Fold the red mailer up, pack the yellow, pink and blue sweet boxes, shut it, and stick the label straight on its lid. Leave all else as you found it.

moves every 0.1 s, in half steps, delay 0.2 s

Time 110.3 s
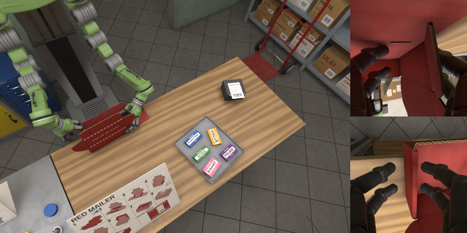C562 R384766362521597515578474557035t519474647i518526647m482526647r482474646e331730414 L442780379453555431578489438056t518536647i518464647m482465646r482536646e419760476

R496520495 Lr500498500
R501526498500500500500
R503528499
R501530498
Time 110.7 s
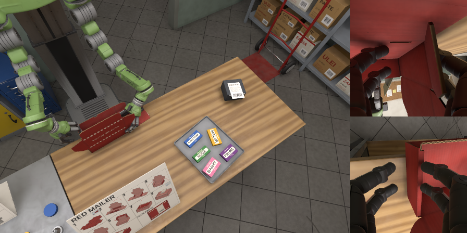C562 R382768361525595518577469556035t519474647i518526647m482526647r482474646e328730412 L442780379453555431578489438056t518536647i518464646m482465646r482536646e419760476

R501538498 Lr500498500
R501540498
R501538498
hold
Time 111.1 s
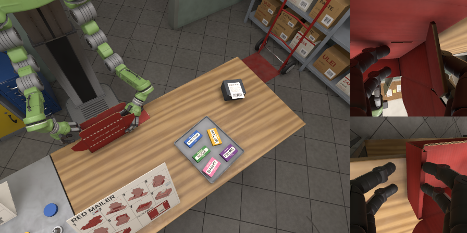C562 R382770360527595518576467556038t519474647i518528646m482528646r482474646e328732412 L442780380453555431578488438055t518536647i518465647m482465646r482536646e419760476

Ri500497502m500497501 Lr500498500
Ri500496502m500496501 Li500493502
R503522499
R503502499i500495502
R511480502497500508500i500495502m500496501 Li500492502
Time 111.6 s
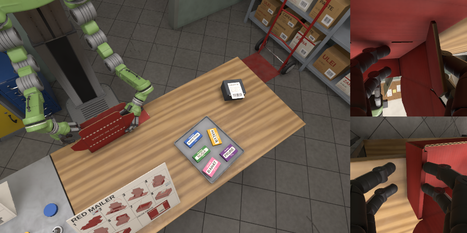C562 R382770360528594518576466556038t519474647i518528645m482528646r482474646e328733412 L442780380453555430578488438054t518536647i518466647m482465646r482536647e419760476

R521464509493500510500m500497500
R544462517490500515500i500499500m500499500 Lr500501500
R574480522486500522500i500502499m500501500
R593508518481500526500m500502500 Li500494502
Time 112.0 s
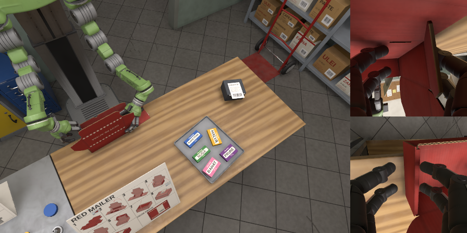C562 R385765362523596516578472557033t519474647i518524648m482524647r482474646e332727413 L442780379453555431578489438057t518536647i518463646m482465646r482535647e419760476

R598538504481500526500
R585562494485500519500
R560580492490500512500
R535580494491500506500
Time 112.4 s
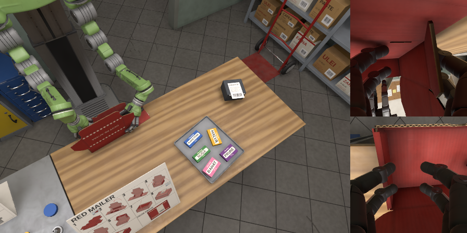C562 R401767364506600506580492559035t519474647i518525647m482526647r482474646e345725413 L442780379453555431578488438056t518536647i518464646m482465646r482536646e419760476

R514566497 Li500495502
R501550498
R499544497 Li500495502
R499532497 L499524504
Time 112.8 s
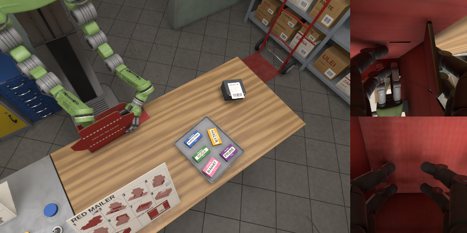C562 R410782363499600500581500559035t519474647i518526647m482526647r482474646e353731413 L442780379453555431578489438057t518536647i518463646m482465646r482536646e419760476

R498532499 L507504504501496496500i500494502
L519490508i500493502
R498532499502502501500i500501501 L531482515499498497500i500494501
Rr500500501 L539480521499498497500i500501499
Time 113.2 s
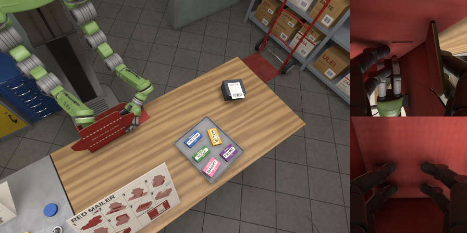C562 R410784363501600499580500559035t519474646i518526646m482526646r482474646e352733413 L442780380454555431578488439056t518536647i518464648m482465646r482536647e418760477

Rt499500501 L541486525i500504498
Rm500502501 L543488526i500504498
Ri500502502 L545488527
Rt498500501 L543490526i500501500
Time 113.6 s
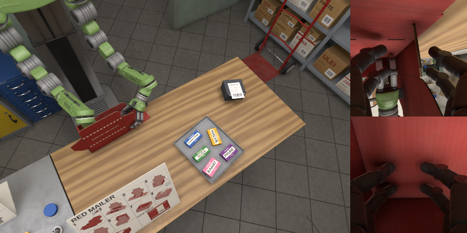C562 R410785363500600499581500559035t519474646i518525646m482525646r482474646e352733413 L450776385456556430579487440058t518536647i518461648m482465646r482536647e422759478

Ri500503502 L541490525502500501500
L535492520506496506500t500502500i500498500m500497500r500502500
L522498517514490512500
Rm500503501 L513500513521486516500m500498500
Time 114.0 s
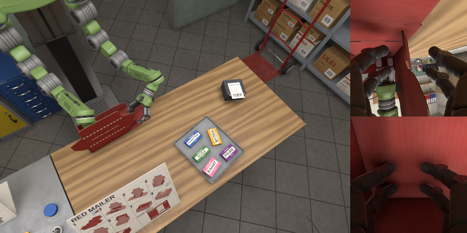C562 R410784363500600499581501559035t518474647i518525646m482525646r482474646e353733413 L459773391456556430579487440056t518536647i518464647m482465646r482536647e427755479

Ri500504502 L507500512525484521500
L505502510526482522500
Rm500503502r500500501 L506502509526482522500
Ri500504502 L505502508526484522500
